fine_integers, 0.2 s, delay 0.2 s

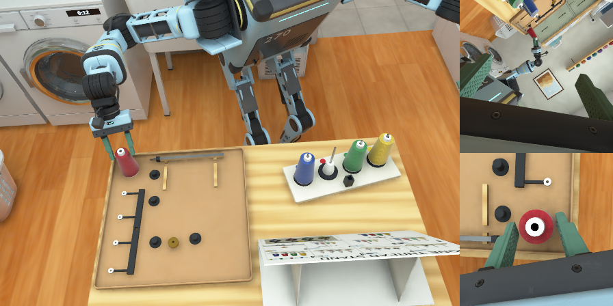R 231 -647 100, 48 -11 -87, -20 -98 1, 49. L 616 184 317, -27 -89 -38, 50 -46 73, 110. Base. Camera 954 -587 1008, -52 20 -83, 44 89 -6
23092,-64714,10023,29630,-2994,7862,4946,61621,18369,31732,19759,3614,-6207,11000,0,0,0

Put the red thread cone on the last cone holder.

23085,-64720,10526,29627,-2994,7863,3154,61600,18365,31698,19758,3618,-6209,11000,-9,22,-2
